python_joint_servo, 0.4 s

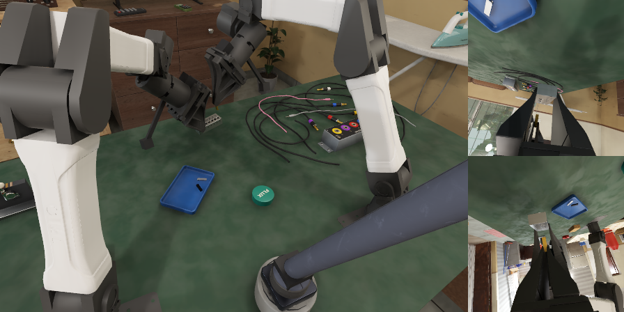R joints 22 33 62 77 41 -76, 427 -46 947, -20 74 -65, -98 -21 5, 5. L joints 29 20 96 30 54 -37, 418 9 889, 10 -73 -67, 98 19 -6, 29. Camera -145 192 1307, 67 -35 -66, -42 -91 5
right.servo_j([0.377, 0.584, 1.074, 1.343, 0.710, -1.321])
right.gripper.move(0.005)
left.servo_j([0.510, 0.355, 1.674, 0.527, 0.939, -0.649])
left.gripper.move(0.029)

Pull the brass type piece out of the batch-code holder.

right.servo_j([0.374, 0.590, 1.054, 1.364, 0.709, -1.328])
right.gripper.move(0.000)
left.gripper.move(0.019)
